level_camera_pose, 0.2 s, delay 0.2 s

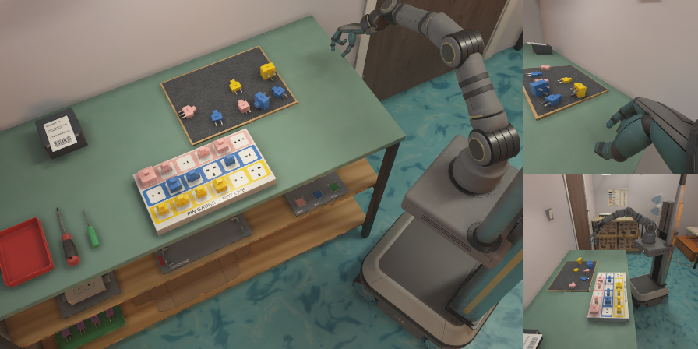R 217 1313 1270, -36 85 -39, -74 0 67, 16, tips 12 19 104, 13 59 105, 5 36 62. Base. Camera 1415, -2 85 52, 100 3 0
R554828568464585461426500567016t500500500i500500500m500500500 B500500500

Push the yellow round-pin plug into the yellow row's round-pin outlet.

R554828568464585461426500567017 B475386611
